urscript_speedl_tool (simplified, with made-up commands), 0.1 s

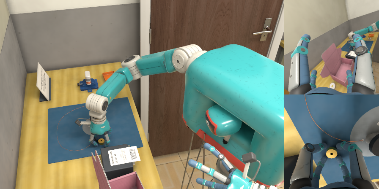R -175 982 906, -1 100 0, 73 0 69, 38, tips 0 -26 123, 25 0 123, 0 25 123, -25 0 123. L 134 614 461, -86 7 51, 44 -42 80, 126, tips 0 73 123, 73 0 123, 0 -73 123, -73 0 123. Base. Camera 996, 0 62 78, 100 0 0

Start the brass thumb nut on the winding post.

right: speedl(in_tool([0.000, 0.000, 0.000, 0.00, 0.00, 0.00]), a=5)
right: rq_move(191)
right: set_thumb([0.000, 0.060, -0.001])
right: set_index([-0.054, 0.000, -0.001])
right: set_middle([0.000, -0.056, -0.001])
right: set_ring([0.049, 0.000, -0.001])
left: speedl(in_tool([0.000, 0.000, 0.000, 0.00, 0.00, 0.00]), a=5)
left: rq_move(0)
left: set_thumb([0.000, 0.000, 0.000])
left: set_index([0.000, 0.000, 0.000])
left: set_middle([0.000, 0.000, 0.000])
left: set_ring([0.000, 0.000, 0.000])
set_base([0.000, 0.000, 0.00])
